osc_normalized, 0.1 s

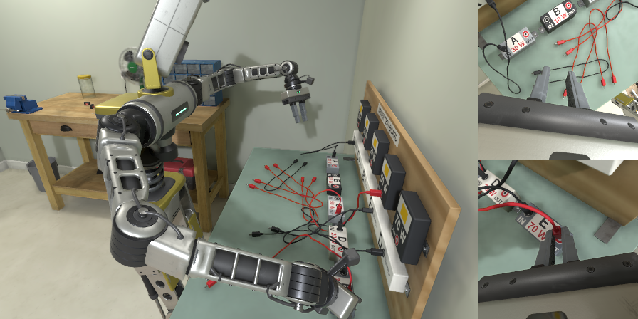R 597 -294 914, 47 56 -68, 77 -64 0, 12. L 452 390 1083, 31 -31 -90, -72 -70 0, 27. Base. Camera 491 -785 1474, -22 87 -44, 97 24 -3

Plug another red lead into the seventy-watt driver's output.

[0.001, 0.000, -0.043, 0.000, 0.000, 0.000, 1.00, 0.000, 0.000, 0.000, 0.000, 0.000, 0.000, 0.51, 0.000, 0.000, 0.000]
